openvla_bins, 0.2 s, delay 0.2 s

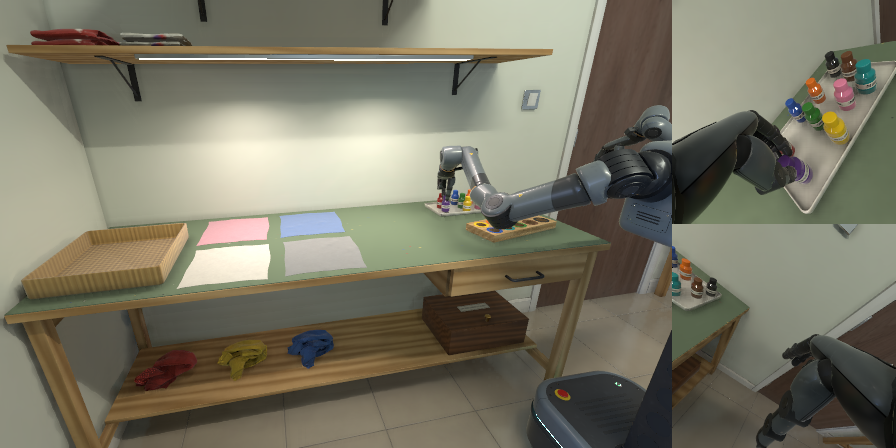R 1101 -228 1338, 2 94 35, -17 -34 92, 96, tips 17 -13 122, 29 106 123, 6 107 125, -18 107 121. L 483 -121 1440, 4 93 36, -17 36 -91, 14, tips 17 -31 123, 25 -61 124, 6 -63 125, -13 -40 62. Base. Camera 489, -2 -93 -36

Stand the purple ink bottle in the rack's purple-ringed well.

128 128 128 128 128 128 255 128 128 128 128 128 128 128 128 128 128 128 128 131 105 117 128 130 130 2 128 126 127 128 129 128 128 129 127 128 127 126 128 128 128
